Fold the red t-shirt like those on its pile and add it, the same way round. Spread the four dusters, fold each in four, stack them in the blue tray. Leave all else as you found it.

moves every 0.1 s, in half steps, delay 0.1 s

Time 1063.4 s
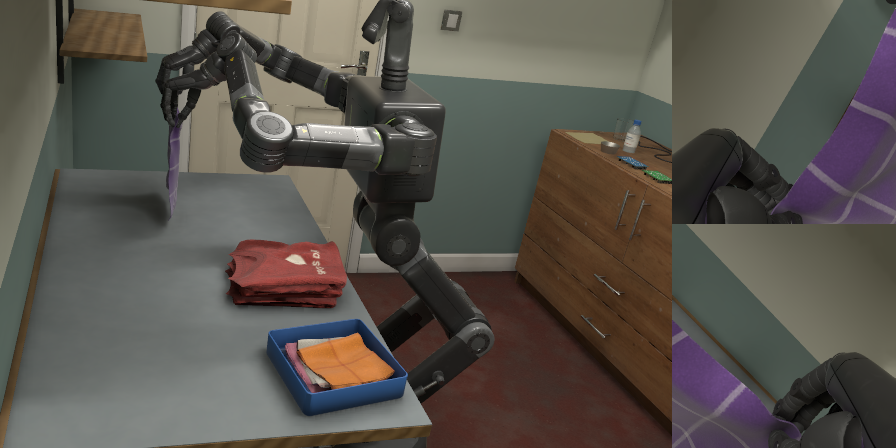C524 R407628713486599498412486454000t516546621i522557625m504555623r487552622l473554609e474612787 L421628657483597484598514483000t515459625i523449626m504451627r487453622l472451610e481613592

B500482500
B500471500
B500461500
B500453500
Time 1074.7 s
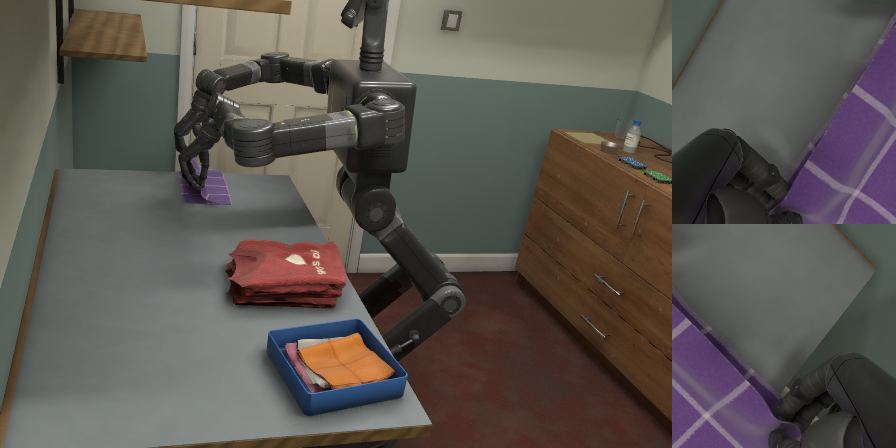C524 R414688765526596508415527455000t516546621i522557625m504555623r487552622l473554609e465627838 L428688708526596488596473496000t515458625i523448626m504451627r487453622l472451610e470630639

R487522495501500498500 L487524495
R489520496499500497500 L487522495503498499500
R489518496499500497500 L490518494503496499500
R490516497 L491516495503496499500
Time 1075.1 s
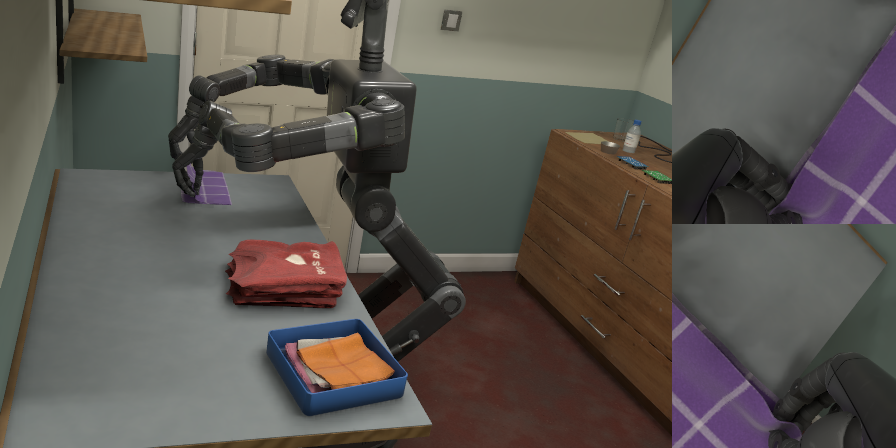C524 R411692764528596508416529455000t516546621i522557625m504555623r487552622l473554609e463629835 L425693707528595490596472497000t515458625i523448626m504451627r487453622l472451610e471633640

R495510497501502498500 L495508497
R501502498
L503498499500500500500
hold
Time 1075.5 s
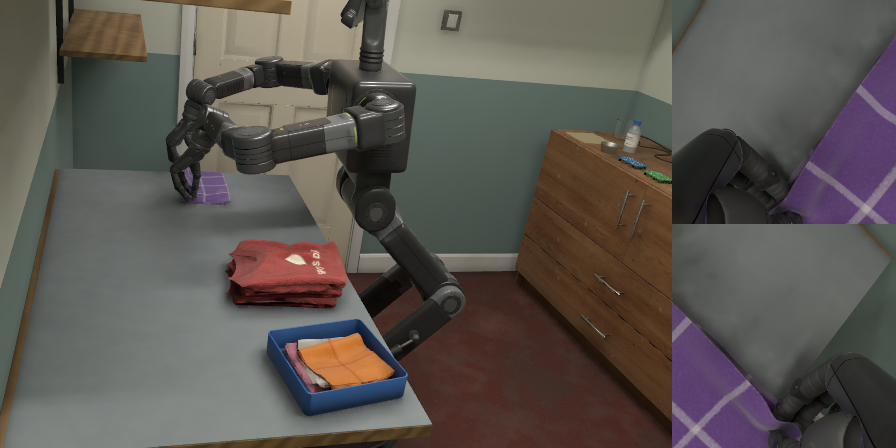C524 R410694764529595508416530455000t516546621i522557625m504555623r487552622l473554609e462630834 L424694707528595491596471498000t515458625i523448626m504451627r487453622l472451610e471634640

hold
L501498498
hold
R499498497t501508497i499490497r500501500 L499496497t502481492i497512495m500506496r500499500l500499500
R498496496t500501500i499495499m500500501r500503500l499503500 L497496498t501491496i498505498m500500498r500494500l499495500
R494496494t499489503i499503500m500506502r500508500l500506500 L494496499t501500499i499499499m500496498r500492500l500493500
